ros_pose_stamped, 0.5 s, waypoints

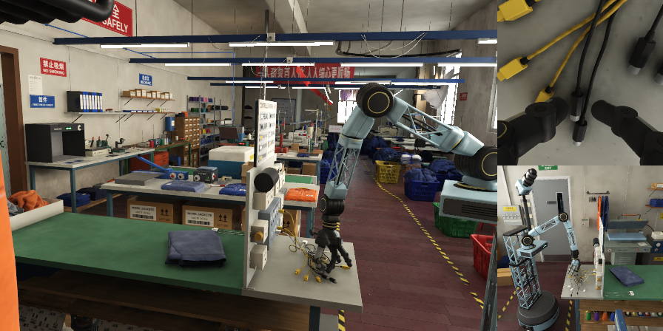R 573 249 41, 0 11 -99, -40 -91 -10, 22, tips 0 -24 176, 30 125 157, 0 22 178, -30 124 157. Base. Camera 139 1655 702, 50 -85 -15, -86 -51 3
pose: {position: {x: 0.5728, y: 0.2491, z: 0.0405}, orientation: {x: -0.978, y: 0.203, z: 0.010, w: 0.052}}
gripper: {position: 0.0221}
thumb: {thumb_x: 0.0000, thumb_y: -0.0238, thumb_z: 0.1760}
index: {index_x: 0.0303, index_y: 0.1249, index_z: 0.1567}
middle: {middle_x: 0.0000, middle_y: 0.0216, middle_z: 0.1779}
ring: {ring_x: -0.0303, ring_y: 0.1244, ring_z: 0.1569}
base: {forward: 0.0000, left: 0.0000, turn_left: 0.000}

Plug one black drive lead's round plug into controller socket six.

pose: {position: {x: 0.5722, y: 0.2474, z: 0.0274}, orientation: {x: -0.978, y: 0.202, z: 0.009, w: 0.054}}
gripper: {position: 0.0216}
thumb: {thumb_x: 0.0000, thumb_y: -0.0233, thumb_z: 0.1762}
index: {index_x: 0.0303, index_y: 0.1248, index_z: 0.1568}
middle: {middle_x: 0.0000, middle_y: 0.0212, middle_z: 0.1780}
